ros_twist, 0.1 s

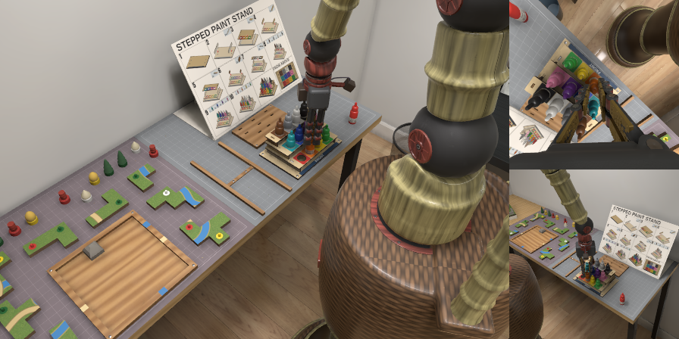R 264 -364 890, 0 2 -100, -25 97 2, 17. Base. Camera 229 581 1722, 14 -68 -72, -98 -20 0

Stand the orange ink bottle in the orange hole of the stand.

twist: {linear: {x: 0.000, y: -0.001, z: -0.034}, angular: {x: 0.00, y: 0.00, z: 0.00}}
gripper: {position: 0.014}
cmd_vel: {linear: {x: 0.000, y: 0.000}, angular: {z: 0.00}}
